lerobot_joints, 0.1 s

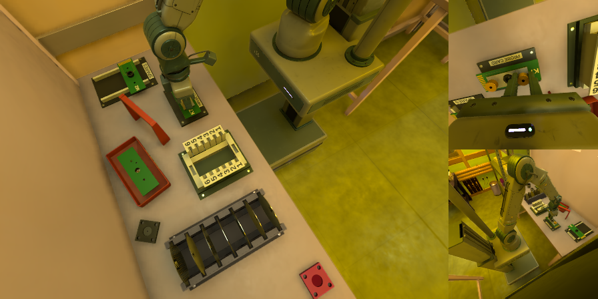R joints -16 24 -13 119 9 37 7, 485 38 909, 0 0 -100, 17 99 0, 22. Torso joints 507. Base. Camera 546 428 1440, -15 -35 -93, -88 47 -4
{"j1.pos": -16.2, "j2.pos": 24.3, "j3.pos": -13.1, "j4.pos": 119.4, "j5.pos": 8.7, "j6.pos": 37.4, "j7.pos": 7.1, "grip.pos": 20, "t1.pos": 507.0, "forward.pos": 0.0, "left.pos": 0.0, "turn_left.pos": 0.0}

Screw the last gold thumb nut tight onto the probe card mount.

{"j1.pos": -22.1, "j2.pos": 25.0, "j3.pos": -20.1, "j4.pos": 119.3, "j5.pos": 13.3, "j6.pos": 37.8, "j7.pos": 31.7, "grip.pos": 0, "t1.pos": 507.1, "forward.pos": 0.0, "left.pos": 0.0, "turn_left.pos": 0.0}
